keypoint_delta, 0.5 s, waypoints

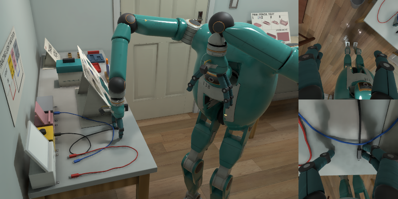R -115 740 975, 1 100 0, -32 0 95, 68, tips 0 -43 143, 12 42 145, -12 42 145. L 216 422 765, 0 100 0, -75 0 66, 126, tips 0 75 145, 12 -74 147, -12 -74 147. Base. Camera 757, 2 51 86, 100 -4 0

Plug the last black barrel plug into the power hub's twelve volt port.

R498514500496500514505500484t500506491i500492488m500491488 L500500500
